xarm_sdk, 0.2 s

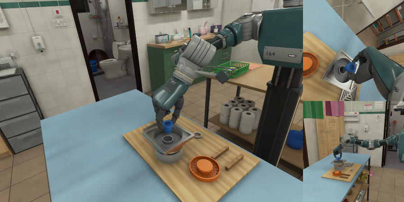R 659 -40 139, -1 -18 -98, 100 0 -1, 18, tips 15 24 124, 15 70 126, 6 45 63, -10 42 56, -22 41 51. Base. Camera 920 301 434, -47 -76 -45, -82 56 -9
arm.set_servo_cartesian([659.2, -40.4, 139.0, -179.6, 10.1, 90.1])
arm.set_gripper_position(158)
arm.move_thumb(15.0, 24.4, 124.1)
arm.move_index(15.5, 69.7, 125.6)
arm.move_middle(6.4, 44.9, 63.0)
arm.move_ring(-10.1, 42.1, 56.3)
arm.move_little(-21.7, 41.4, 51.2)
base.move(0.0, 0.0, 0.0)

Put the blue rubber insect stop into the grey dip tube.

arm.set_servo_cartesian([658.3, -42.9, 120.9, -179.4, 10.3, 90.0])
arm.set_gripper_position(24)
arm.move_thumb(15.3, 32.8, 122.4)
arm.move_index(16.0, 61.3, 123.6)
arm.move_middle(6.4, 45.0, 62.9)
arm.move_ring(-10.6, 42.6, 55.8)
arm.move_little(-21.3, 41.4, 51.1)
base.move(0.0, 0.1, 0.0)
